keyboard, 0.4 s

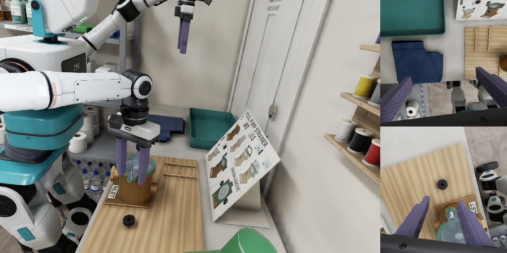R -105 420 573, 0 100 1, -90 0 43, 56. L -19 129 1107, 0 100 0, 12 0 -99, 128. Base. Camera 602, 6 40 91, 99 -14 0

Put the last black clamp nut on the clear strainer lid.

R> d2 f82 s9 q15
